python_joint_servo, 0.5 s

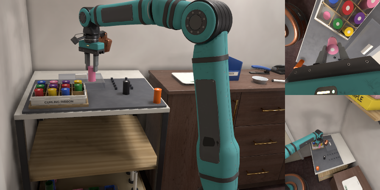R joints -19 8 91 0 81 78, 709 219 156, 1 0 -100, 86 50 0, 34. Camera -419 592 481, 81 -47 -35, -48 -88 6
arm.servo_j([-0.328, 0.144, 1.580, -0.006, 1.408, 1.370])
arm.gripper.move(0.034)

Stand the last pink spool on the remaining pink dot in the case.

arm.servo_j([-0.461, 0.120, 1.648, -0.001, 1.366, 1.503])
arm.gripper.move(0.028)
